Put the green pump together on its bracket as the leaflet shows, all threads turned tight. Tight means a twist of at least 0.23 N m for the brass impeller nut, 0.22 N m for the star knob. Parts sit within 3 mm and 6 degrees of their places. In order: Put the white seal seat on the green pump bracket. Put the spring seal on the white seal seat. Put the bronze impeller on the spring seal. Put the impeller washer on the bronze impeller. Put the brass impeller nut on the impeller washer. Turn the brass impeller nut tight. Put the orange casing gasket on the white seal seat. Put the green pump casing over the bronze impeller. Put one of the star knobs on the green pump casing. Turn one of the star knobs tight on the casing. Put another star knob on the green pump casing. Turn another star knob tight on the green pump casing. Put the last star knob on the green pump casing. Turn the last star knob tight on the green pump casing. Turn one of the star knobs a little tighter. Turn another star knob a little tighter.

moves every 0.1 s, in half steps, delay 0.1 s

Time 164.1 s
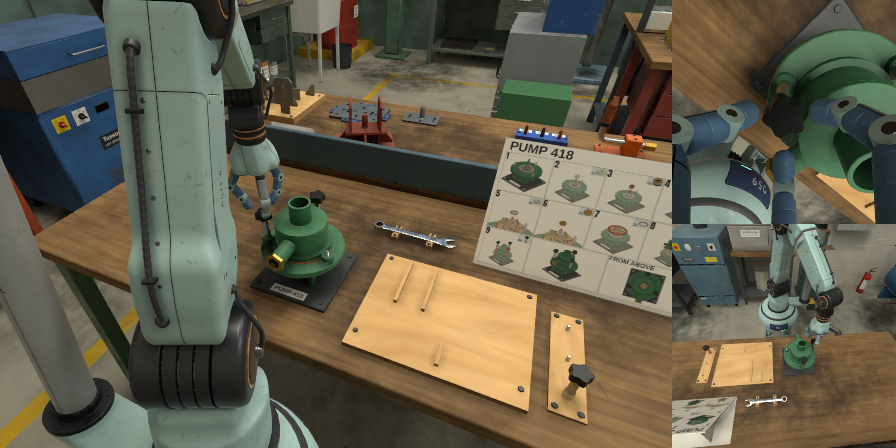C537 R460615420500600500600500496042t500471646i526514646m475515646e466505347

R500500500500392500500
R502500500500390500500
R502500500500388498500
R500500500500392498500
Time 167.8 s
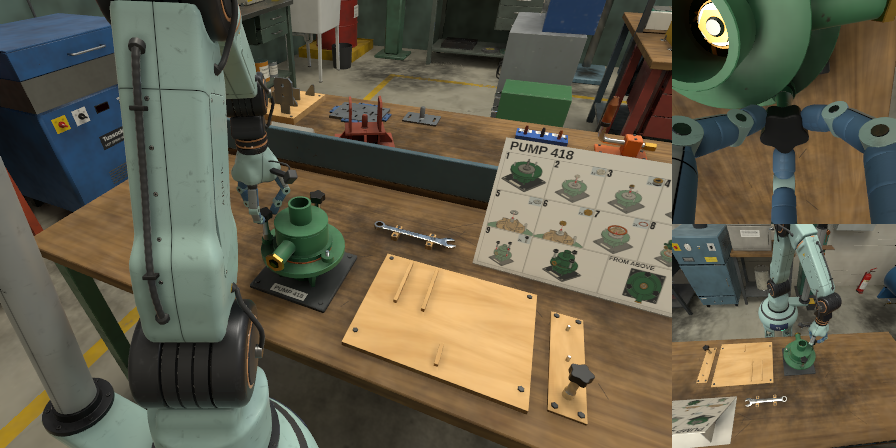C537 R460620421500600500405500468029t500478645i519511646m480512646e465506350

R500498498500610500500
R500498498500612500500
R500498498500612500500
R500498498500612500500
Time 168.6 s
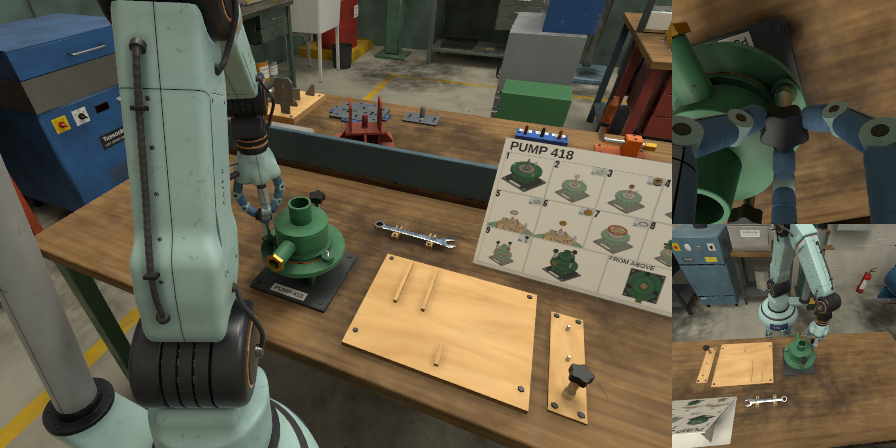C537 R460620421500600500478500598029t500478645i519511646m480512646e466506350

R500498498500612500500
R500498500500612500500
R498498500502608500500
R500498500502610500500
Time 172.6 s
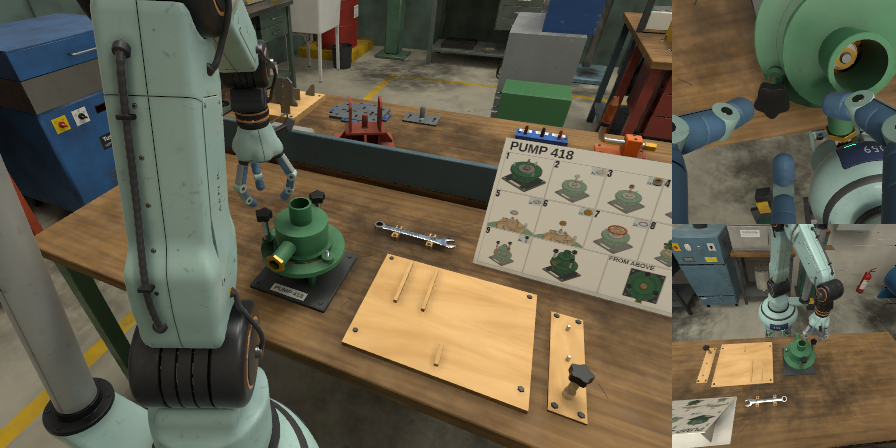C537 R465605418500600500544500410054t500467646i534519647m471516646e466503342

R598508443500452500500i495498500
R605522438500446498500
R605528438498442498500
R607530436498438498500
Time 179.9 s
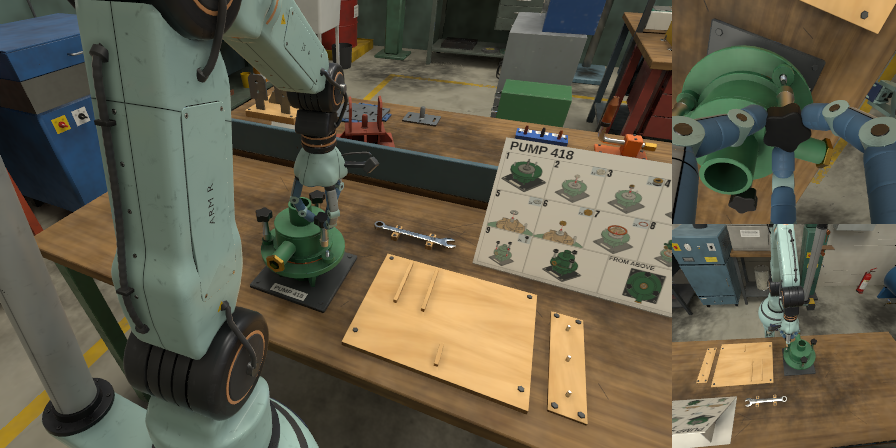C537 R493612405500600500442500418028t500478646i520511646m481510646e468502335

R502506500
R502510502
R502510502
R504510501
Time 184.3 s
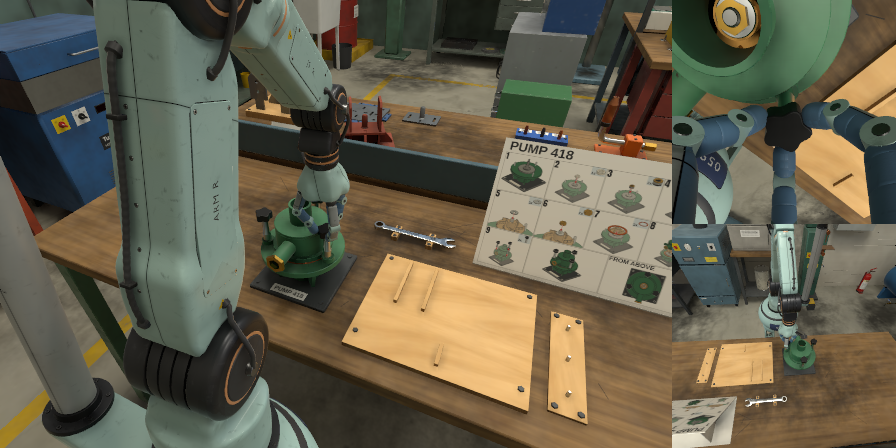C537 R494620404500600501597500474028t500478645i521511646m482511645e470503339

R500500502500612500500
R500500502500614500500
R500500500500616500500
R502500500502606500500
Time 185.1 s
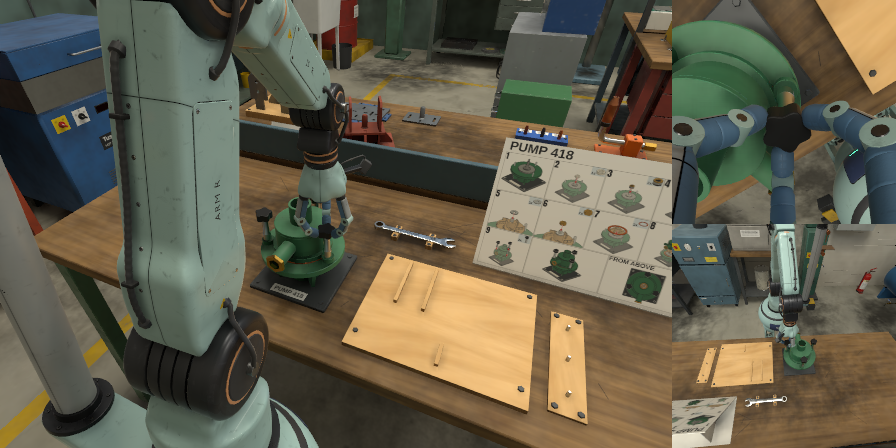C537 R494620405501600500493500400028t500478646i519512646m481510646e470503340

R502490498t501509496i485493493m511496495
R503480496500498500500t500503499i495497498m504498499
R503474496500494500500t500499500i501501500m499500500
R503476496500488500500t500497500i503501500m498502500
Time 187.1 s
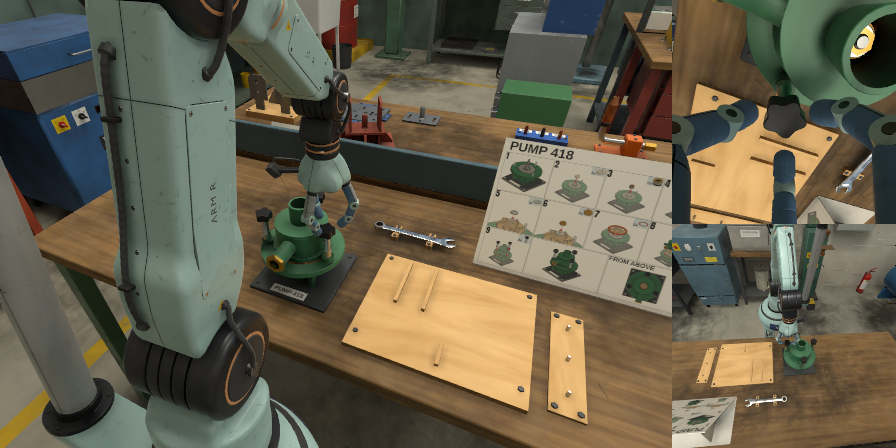C537 R494615405500600500553500585043t500471646i525515647m475515647e469503337

R500500500500390498500
R500500500498390500500
R502500500498390500500
R500502500500392500500
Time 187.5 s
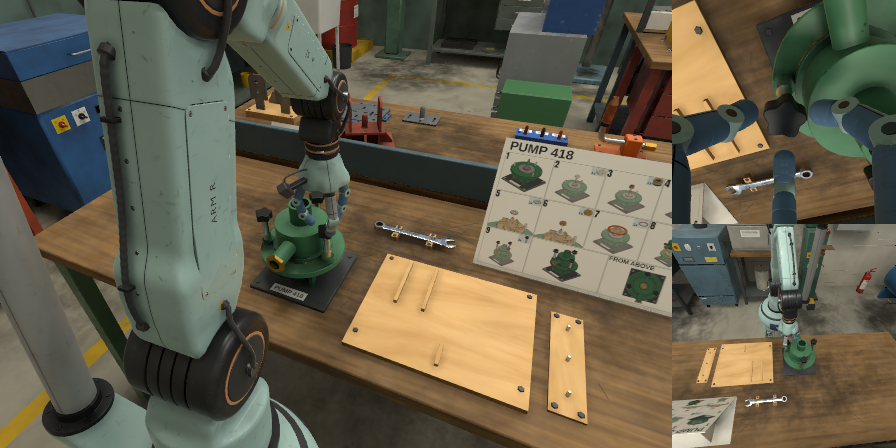C537 R494615405500600500462500593043t500471646i525515647m475515647e469503337

R500500500500390500500
R500500500500388500500
R500500500500388500500
R500500500500392500500
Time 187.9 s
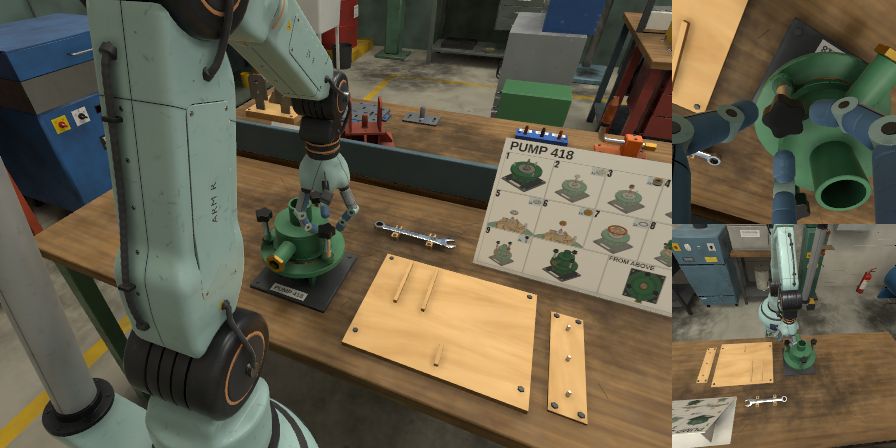C537 R494615405500600500406500534043t500471646i525515647m475515647e469503338

R500500500500392500500
R500502500500390498500
R500518500500388498500
R500530500500398500500
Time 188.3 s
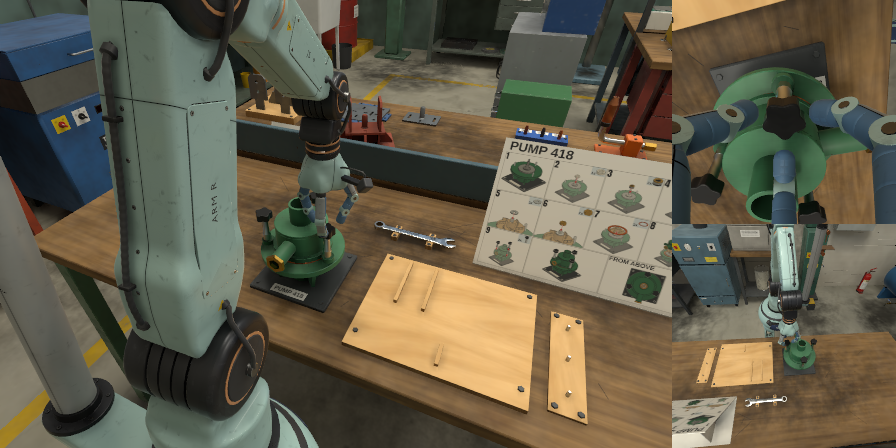C537 R494615405500600500412500453043t500471646i525515647m475515647e469503338

R500522500500436500500
hold
hold
R500500500500500500500
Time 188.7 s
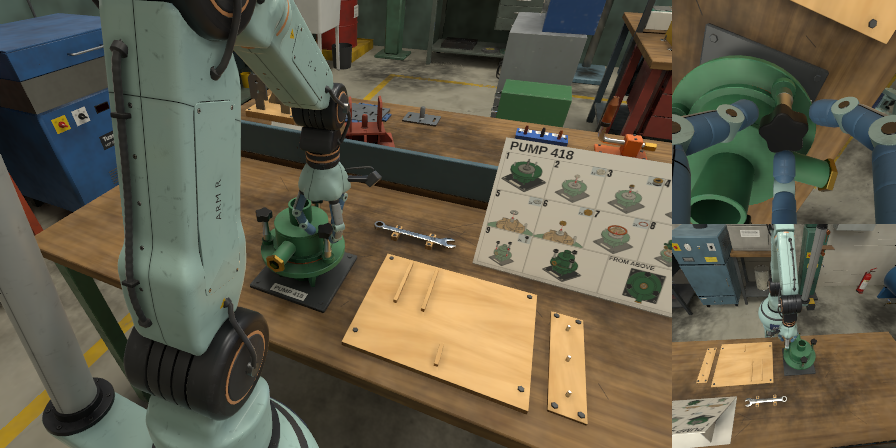C537 R494620405500600500444500417043t500471646i525515647m475515647e470503340

hold
hold
R500500500500502502500t500505500i495497500m505497500
R500500500500504502500t500511500i490494500m510494500
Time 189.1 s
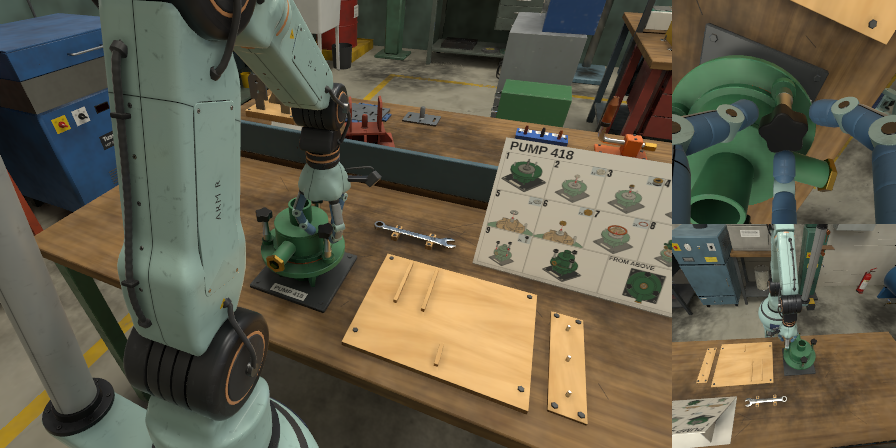C537 R494620405500600500445500417043t500471646i525515647m475515647e470503340

R500500500500506500500t500511500i490494500m510494500
R500500500500510500500t500503500i498499499m502499499
R498502500500530500500t500503497i492496495m507495495
R500502500500558500500t500509494i485492491m514491491
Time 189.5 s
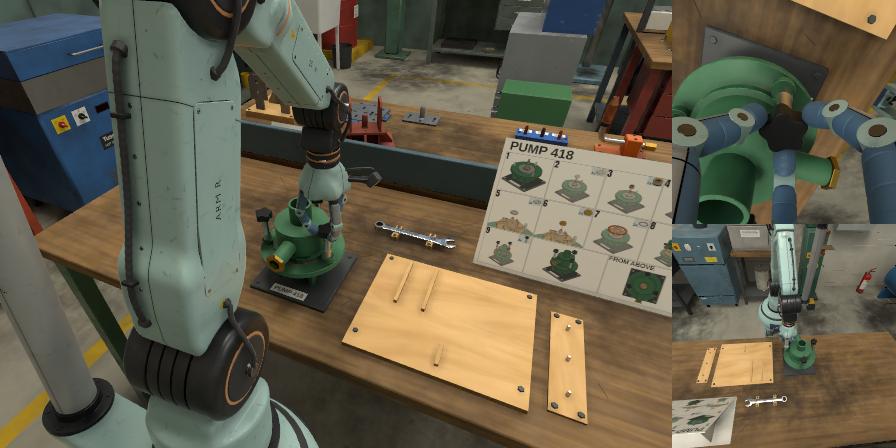C537 R494619405500600500441500420031t500477647i521512648m480512648e470503340

R500500500500584500500t500508495i486494493m512492493
R500498500500602500500i487495494m511492494
R500498500500608500500t500508497i486495494m512492494
R500498502500608500500t500510496i484494493m514491493
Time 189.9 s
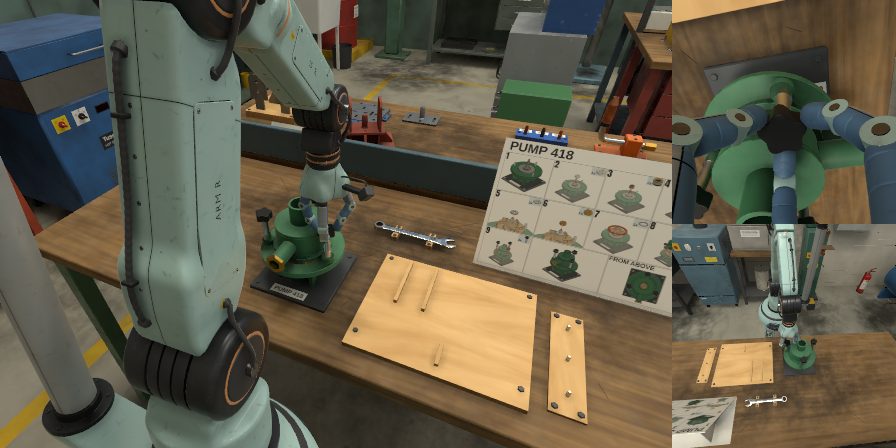C537 R494620405500600500405500468029t500477645i520510646m481512646e470503340

R502498502500612500500t500511496i483493492m515490492
R502498500500610500500t500512495i481492491m516489491
R502498500500612500500
R502498502500610500500
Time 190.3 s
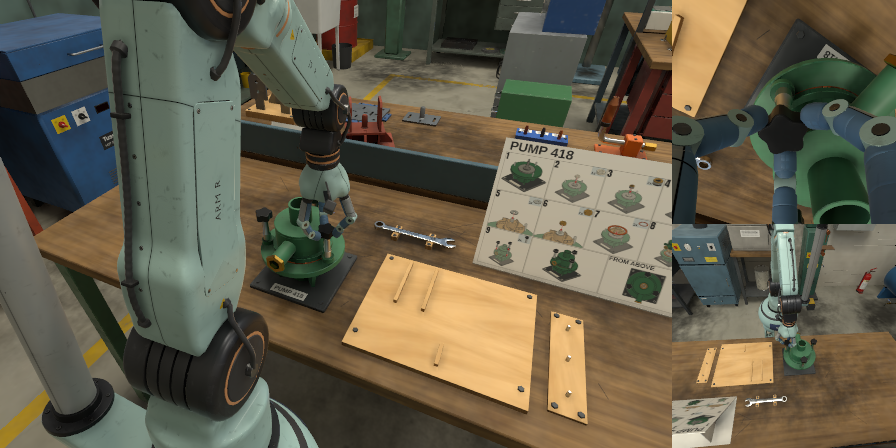C537 R494620405500600500412500548028t500478645i520511646m481512646e470503340

R502498500500610500500
R502498500500612500500
R502498500500612500500
R502498500500610500500
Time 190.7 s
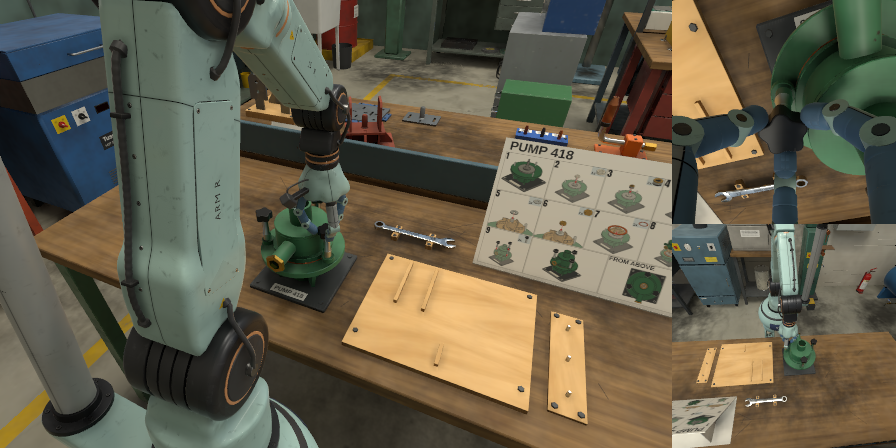C537 R494620405500600500468500595028t500478645i520511646m481512646e470503340

R502498500500608500500
R502498498500612500500
R502498498500612500500i481493491m515488491
R502498498500612500500
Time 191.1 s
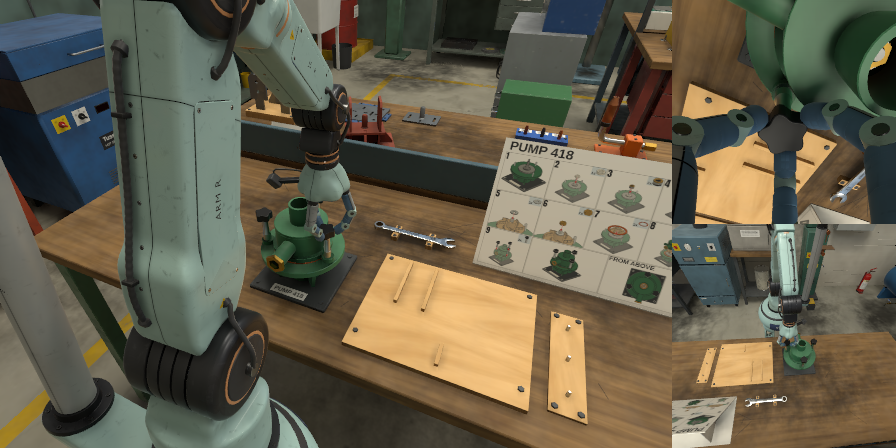C537 R494620405500600500557500582028t500478645i520510646m481512646e470503340

R502498498500610500500
R502498498500612500500
R500498498500612500500
R500498498500612500500
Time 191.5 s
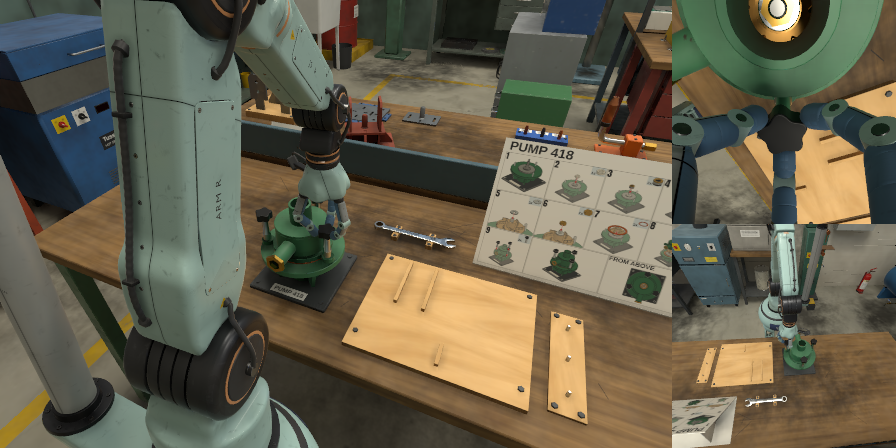C537 R494620405500600500599500512028t500478645i520510646m481511646e470503341

R501498496500612500500i481494491
R500498498500612500500
R498498498500610500500
R498498498500610500500
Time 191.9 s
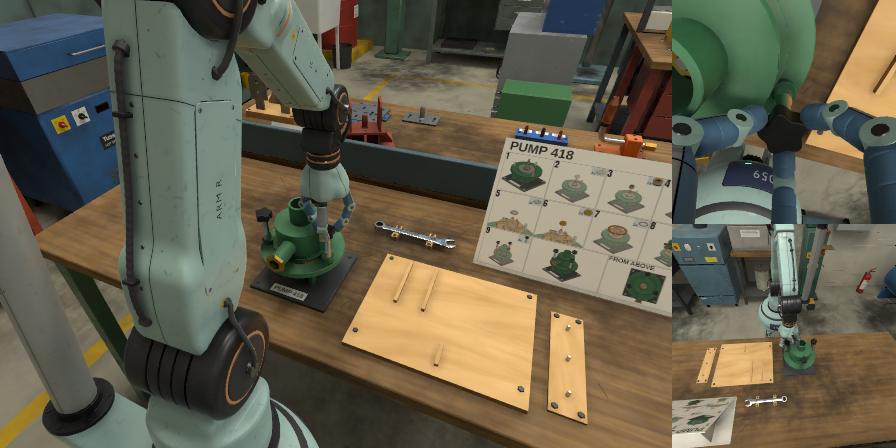C537 R494620405500600500574500433028t500478645i519511646m481511646e470503341

R498498498500610500500
R498498498500604500500
R498498500500566500500
R498498500500522500500
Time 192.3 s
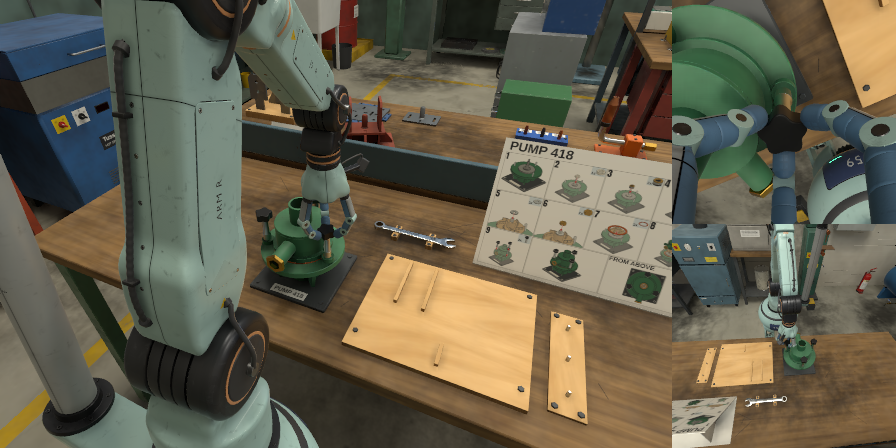C537 R494620405500600500502500400028t500478645i519511646m481511646e470503340

hold
hold
R498488500t500506498i490497496m508494496
R498478500500498500500t500499500i499500500m501500500
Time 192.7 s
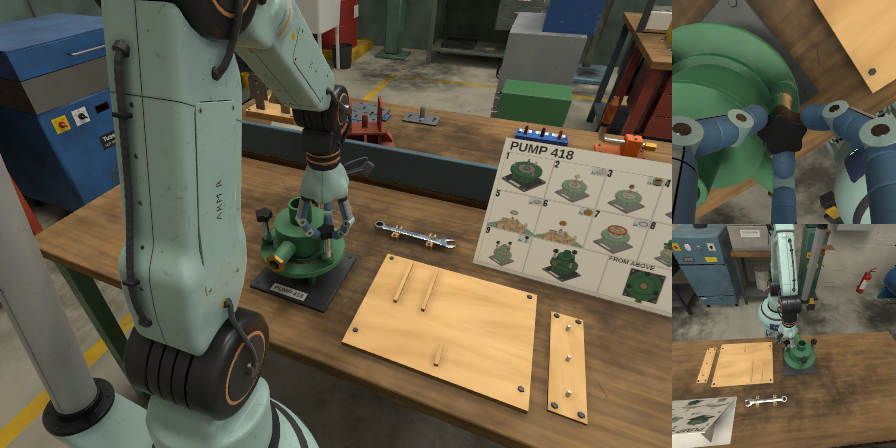C537 R494620405500600500492500400028t500478645i519511646m481511646e470503340

R498472500502494500500t500498500i502501500m498501500
R498476500500486500500t500496500i503502500m497502500
R500490500500464500500i505503500m495503500
R500498500500440500500t500496500
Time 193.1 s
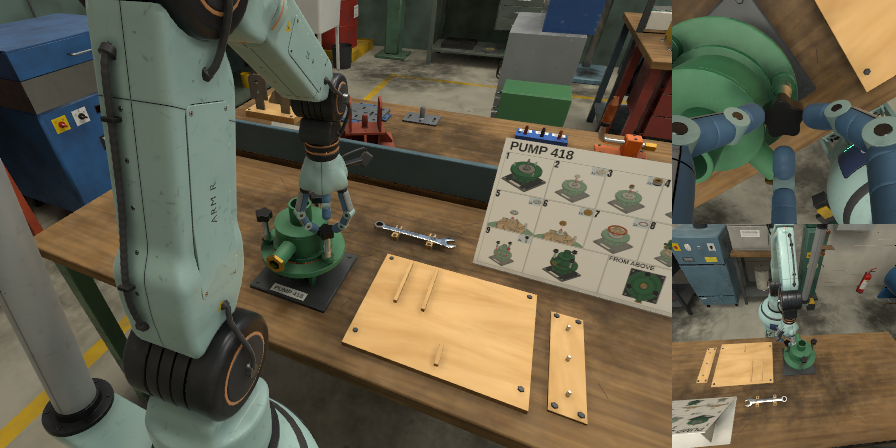C537 R494615405500600500500500400034t500475646i522513646m478513646e469503338

R500500500500416500500
R500500500500398500500t500498501i502501501m498501501
R500500500500390500500
R500500500500390500500
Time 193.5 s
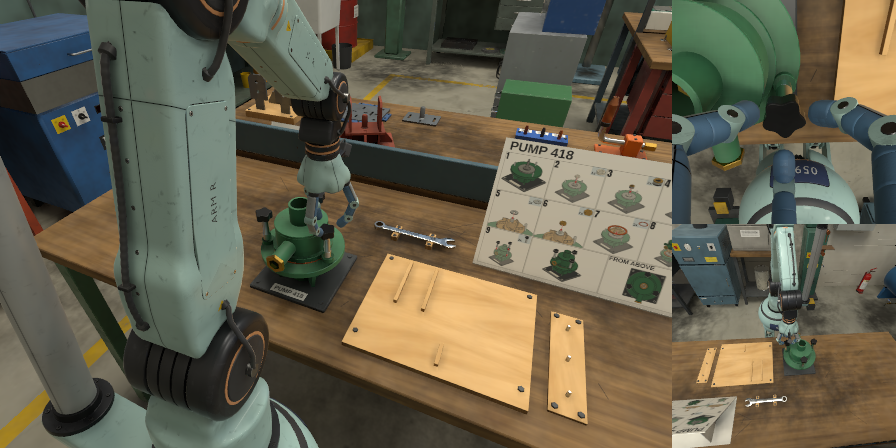C537 R494615405500600500562500422042t500471646i525515647m475514646e469503337

R500500500500390500500
R500500500500392500500
R502500500500388498500
R502500500500392498500
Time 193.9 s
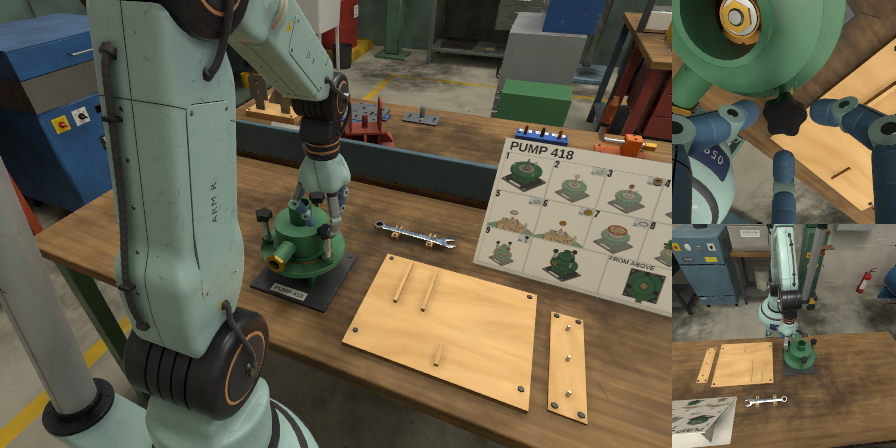C537 R494615405500600500600500494043t500471647i526515647m474515647e469503338

R500500500500390500500
R500500500500390500500
R500500500500392500500
R500500500500392500500
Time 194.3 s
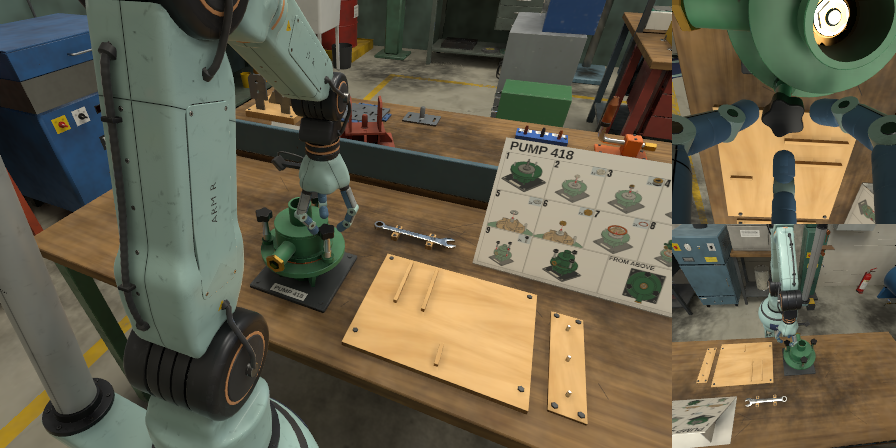C537 R494615405500600500578500563043t500471647i526515647m474515647e469503337

R500500500500390500500
R500500500500388500500
R500500500498392498500
R500500500500392498500
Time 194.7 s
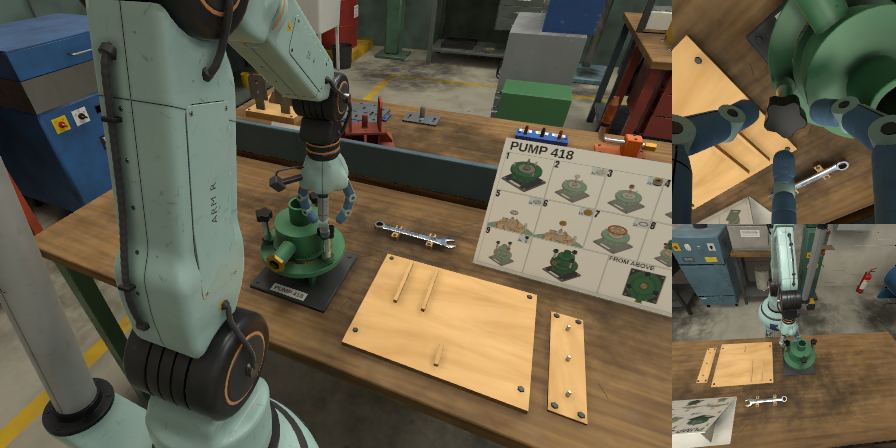C537 R494615405500600500505500600043t500471647i526515647m474515647e469503337

R500500502500390500500
R500500500500390500500
R500500500500390500500
R500500500500392500500
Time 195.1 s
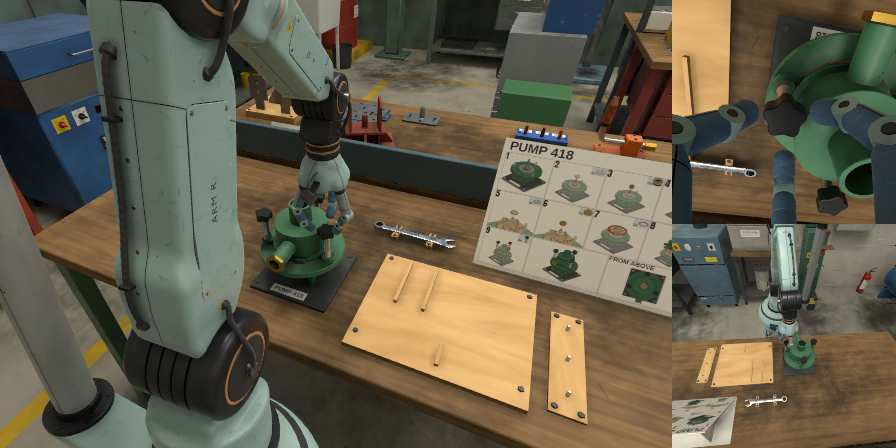C537 R494615405500600500423500563043t500471647i526515647m474515647e469503338

R500500500500390498500
R500500500500392498500
R500500500500390500500
R500504500500390500500
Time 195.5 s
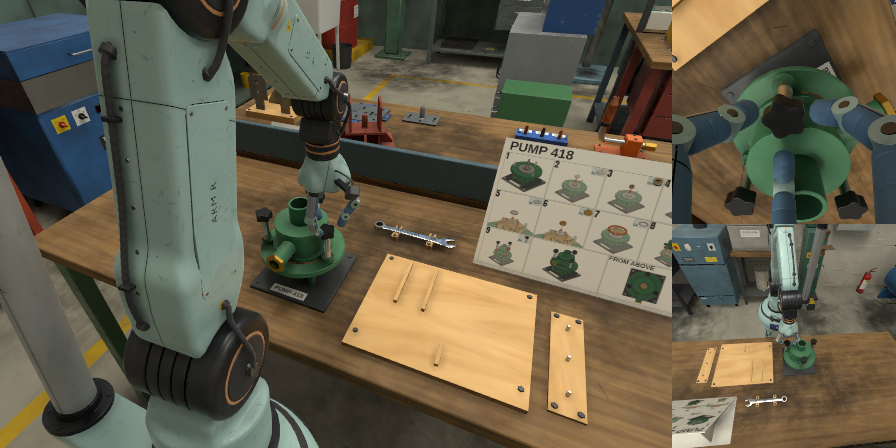C537 R494615405500600500401500485043t500471647i526515647m474515647e469503337

R500518500500390500500
R500530500500400500500
R500522500500438498500
R500508500500476498500
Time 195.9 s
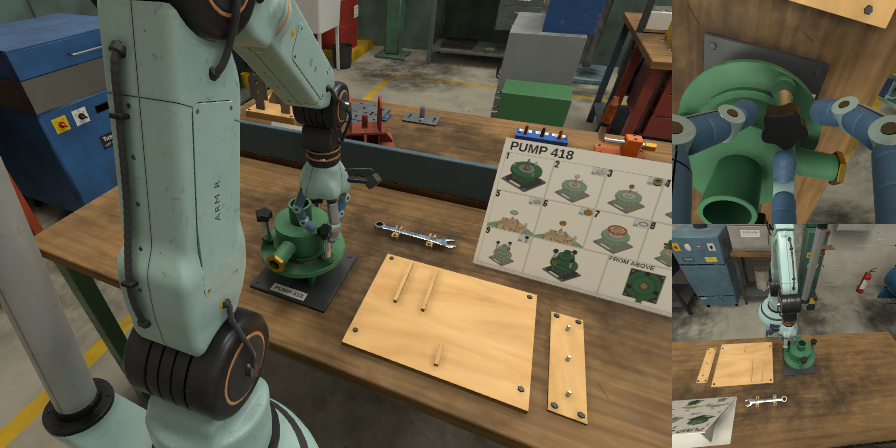C537 R494620405500600500439500421043t500471647i526515647m474515647e470503340

hold
hold
R500500500500502500500t500506500i494496500m506497500
R500500500500504502500t500512500i489493500m511494500
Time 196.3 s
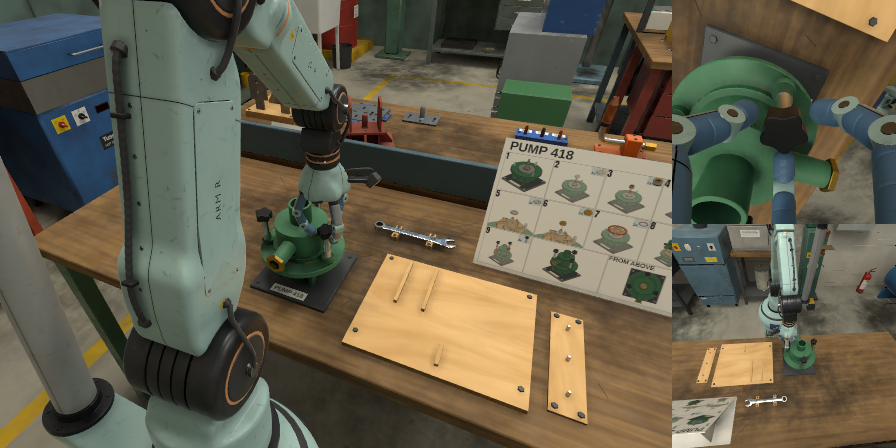C537 R494620405500600500443500418042t500471647i526515647m474515647e470503340

R500500500500506502500t500512500i489493500m511494500
R500500500500510500500t500502498i496498497m505497497
R500502498500532500500t500505496i492496494m510493494
R500502498500558500500t500510493i486493490m515490490
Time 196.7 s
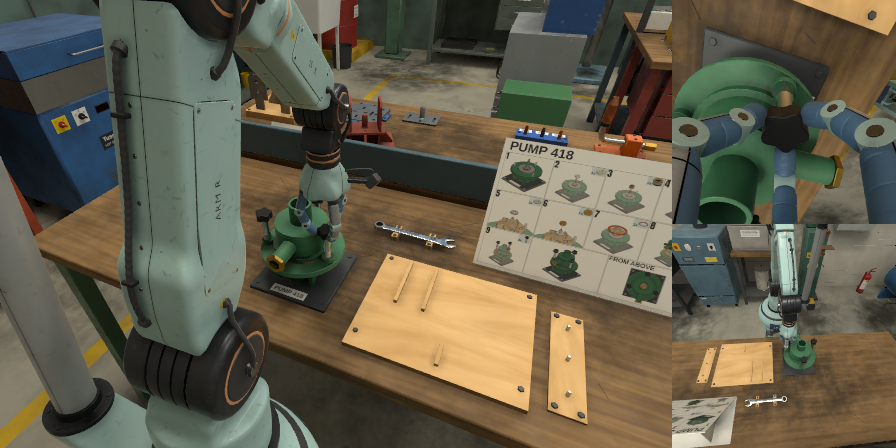C537 R494620405500600500436500423031t500477647i520511647m479513648e470503340

R500500500500584500500t500510495i487494493m514491492
R500498500500604500500t500512495i486493494m515491492
R500498500500608500500t500513495i485492493m516490492
R500498500500610500500t500513494i484492492m517489491
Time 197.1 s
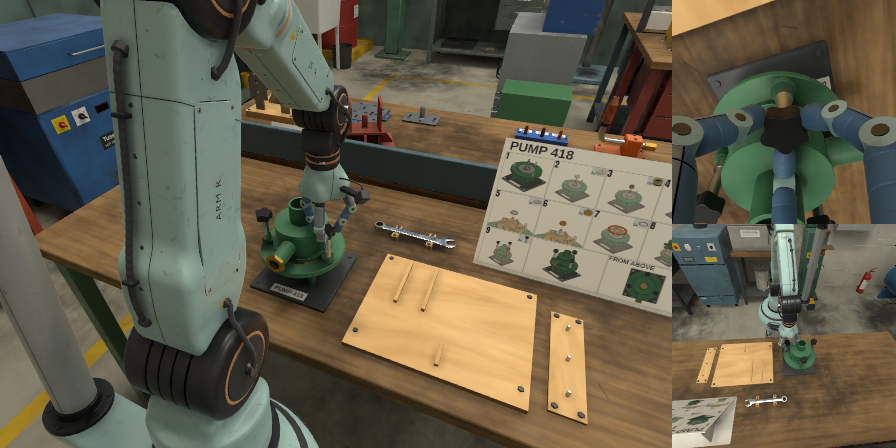C537 R494620405500600500405500469029t500477646i519510646m480512646e470503340

R500498498500610500500
R500498498500610502500
R500498498500612502500
R500498500500612500500
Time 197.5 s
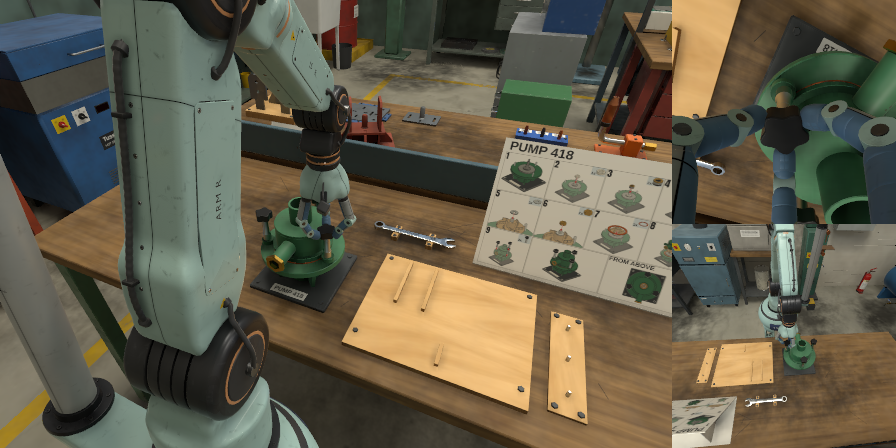C537 R494620405500600500419499559029t500478645i519511646m480512646e470503340

R500498500500610500500
R500498500500608502500
R500498500500612502500
R500498500500610500500
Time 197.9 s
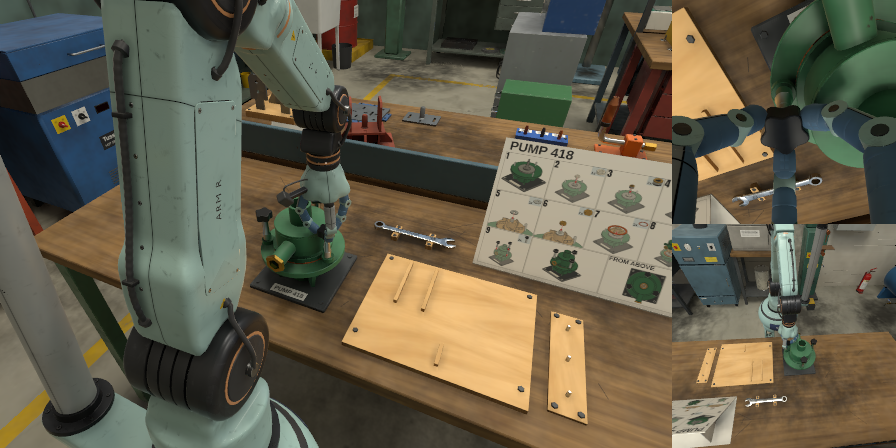C537 R494620405500600500490500599029t500478645i519511646m480512646e470503340

R500498500500610500500
R500498500500610500500
R500498500500612500500
R500498500500608502500m516488491
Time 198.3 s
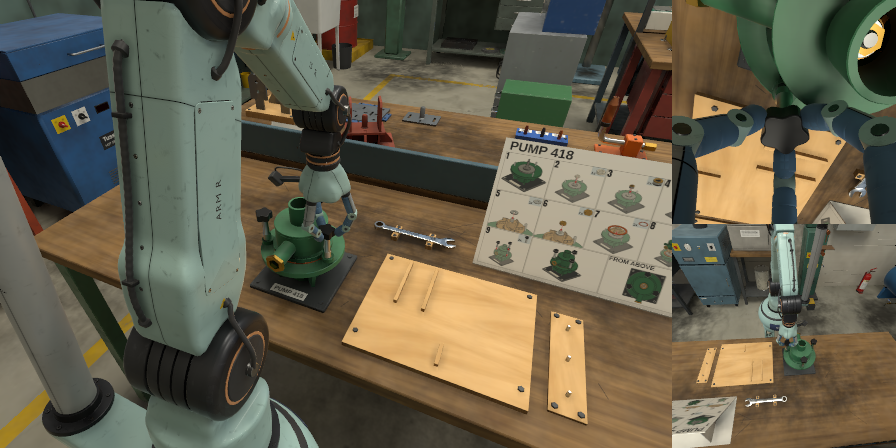C537 R494620405500600500559500580029t500478645i519510646m480512646e470503340

R500498500500612502500
R500498500500610500500
R500498500500608500500
R500498500500612500500
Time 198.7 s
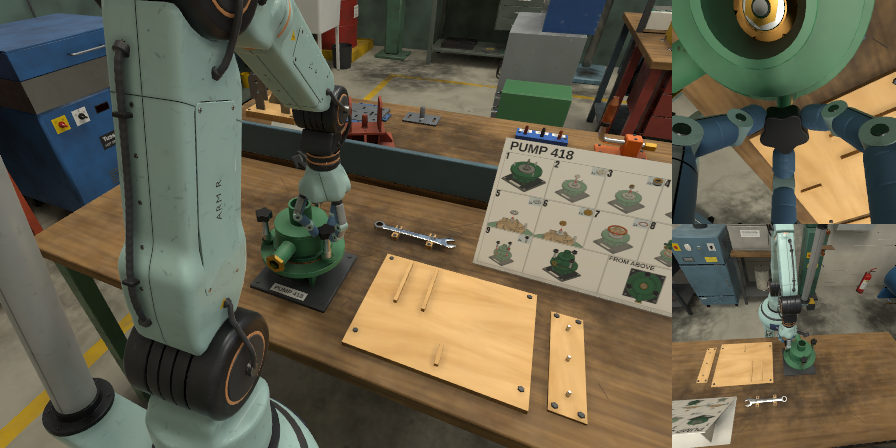C537 R494621405500600500600500499029t500478646i519510646m480511646e470504341

R500498500500610500500
R500498500500610500500
R500498500500610500500
R500498500500610500500
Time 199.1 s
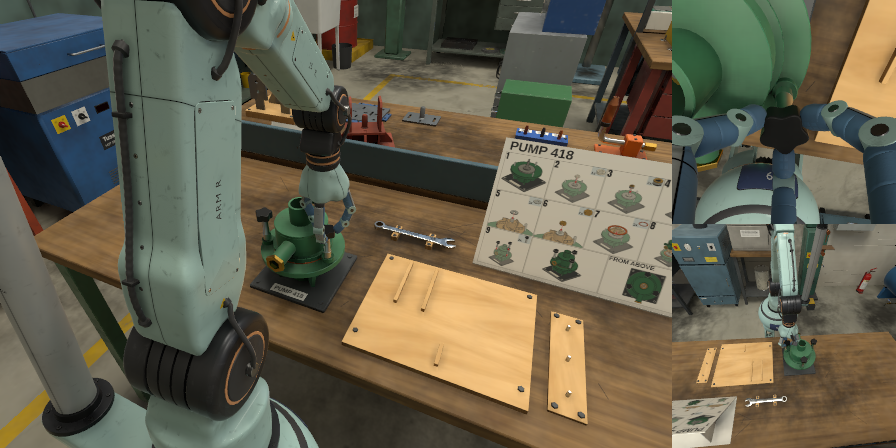C537 R494621405500600500566500425029t500478646i519510646m480511646e470503341

R500498500500610500500
R500498500500604500500
R502498500500564500500
hold
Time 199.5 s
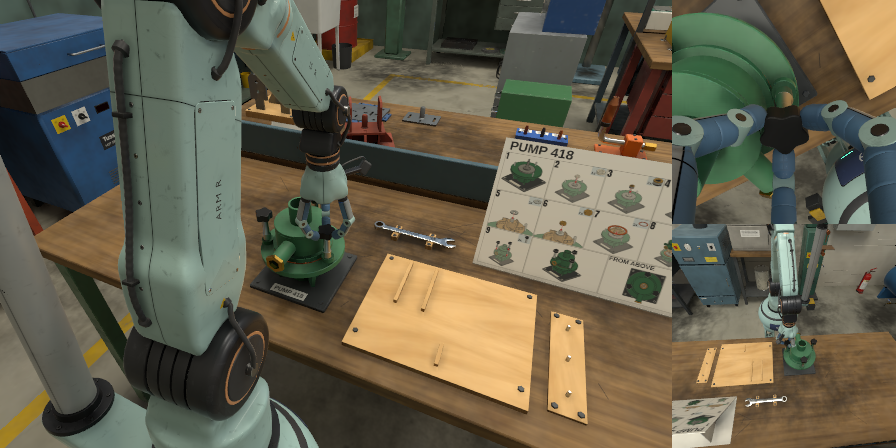C537 R494621405500600500501500400029t500478646i519511646m480511646e470504341

R500496500500504500500t500512495i486493493m515489491
Rt500513494i485492492m517488490
Rt500511495i487493494m514490492
Rt500509497i490495496m512491494
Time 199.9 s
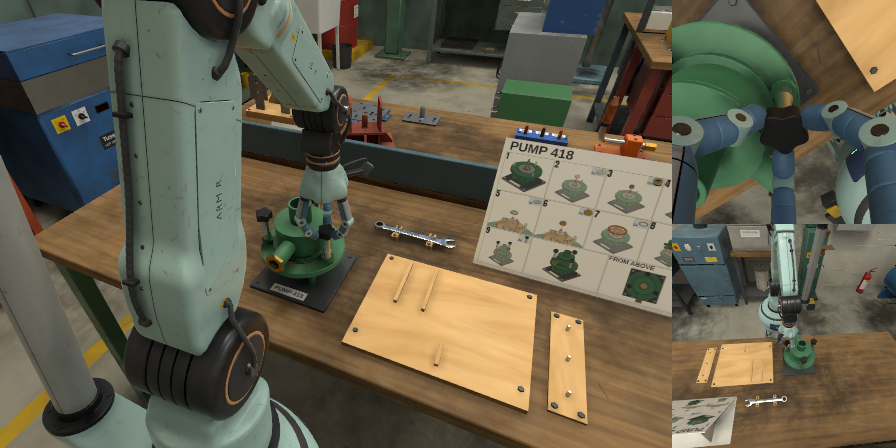C537 R494621405500600500491500400029t500478646i519511646m480511646e470504341

hold
R502496500
R502494500
Rt500510496i489494495m513491493
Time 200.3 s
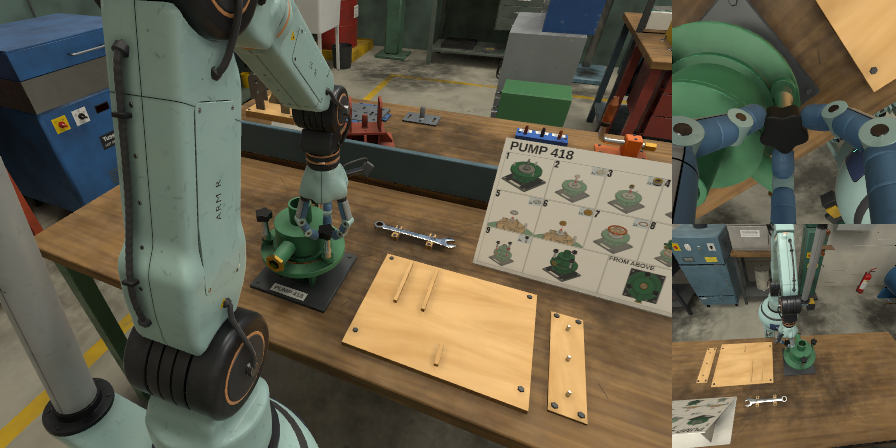C537 R494620405500600500491500400029t500477646i519511646m479511646e470503341

Rt500512495i487492494m515490492
Rt500513494i486491493m517490491
Rt500514494i485491492m518489490
hold
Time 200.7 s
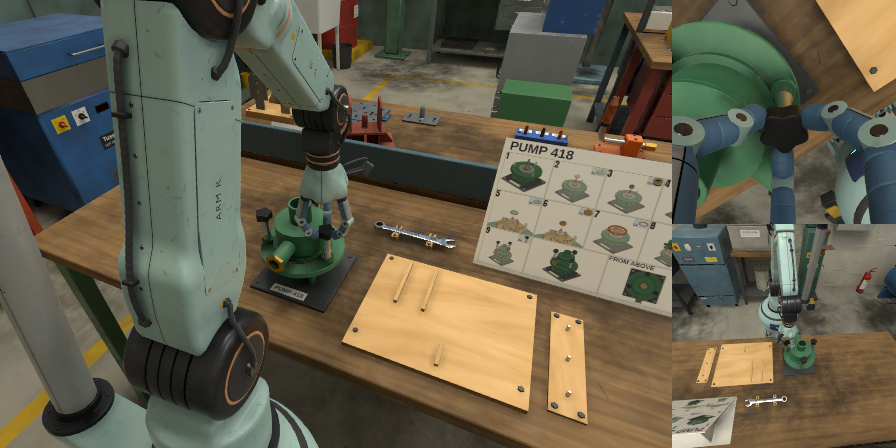C537 R494620405500600500491500400029t500478646i519511646m479511646e470503341

Rt500511495i488492494m515491492
R502486500t500504498i495497498m506497497
R502476498500498500500t500499500i501500500m499500500
R502474498500494500500t500497500i503501500m498502500
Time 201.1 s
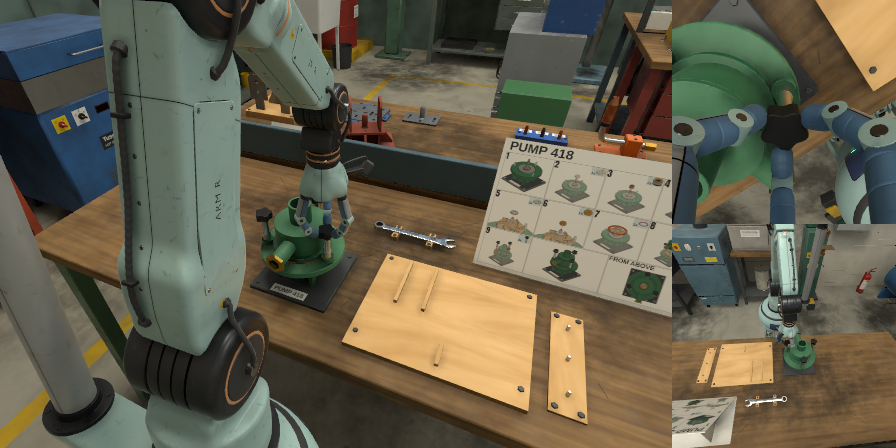C537 R494619405500600500492500400030t500477646i519512646m478511646e470503340

R500480498500488500500t500494500i505502500m496503500
R500490500500468500500i505503500m496503500
R500496502500444500500i504503500m497503500
R500500500500418500500t500498500
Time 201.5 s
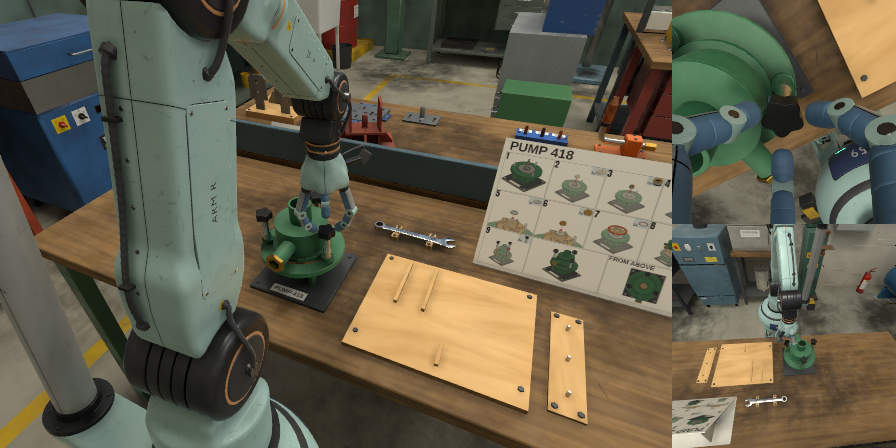C537 R494615405500600500511500401039t500472646i524513646m475513646e469503337

R500500500500398500500
R500500500500392500500
R500500500500388500500
R500500500500386500500
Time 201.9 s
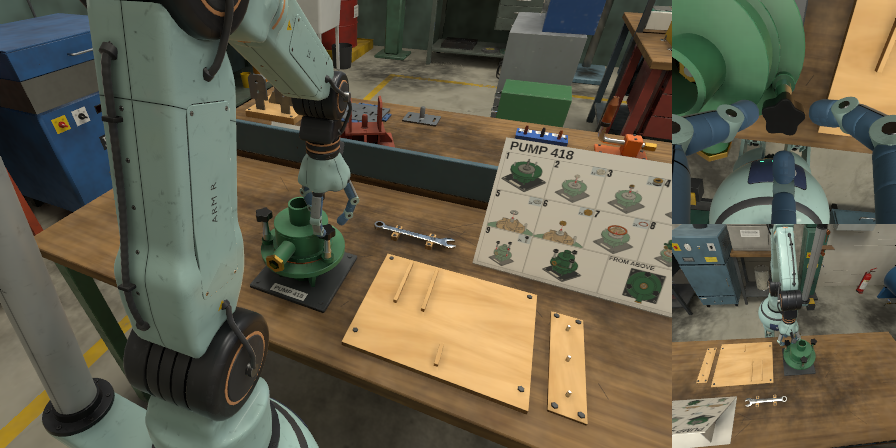C537 R494615405500600500576500435043t500471646i525515646m474515646e469503338

R500500500500388500500
R500500500500388500500
R500500500500388500500
R500500500500390500500
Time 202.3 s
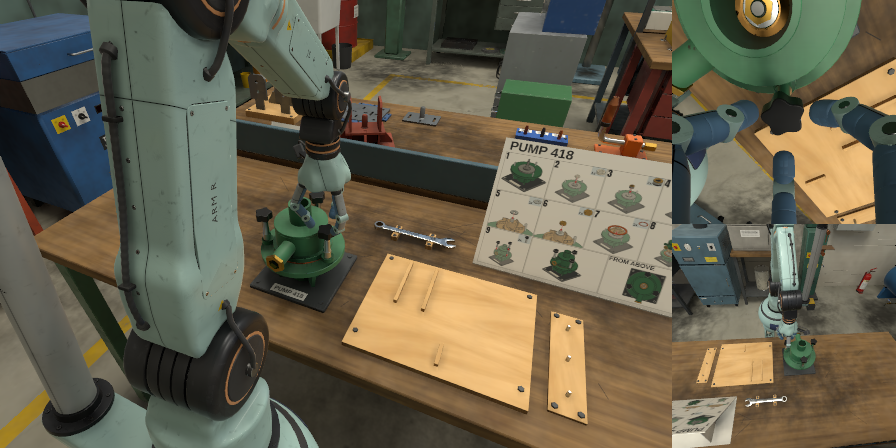C537 R494615405500600500599500516043t500471646i525515646m474515646e469503338

R500500500500388500500
R500500500500388500500
R500500500500390500500
R500500500500388500500
